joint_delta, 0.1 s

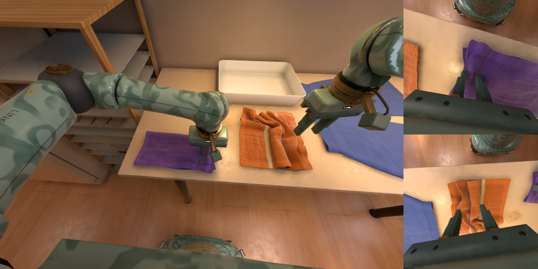R joints 117 60 -95 120 133 -111 85, 468 -261 154, 0 1 -100, -19 98 1, 42. L joints 99 15 -99 105 110 -96 123, 448 7 19, -1 -1 -100, -4 100 -1, 21. Torso joints 182. Base. Head 5 55. Camera 211 6 463, 57 5 -82, 9 -100 0

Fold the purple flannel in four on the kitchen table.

R501499500499501499500500 L496508498507493503499495 B500500500
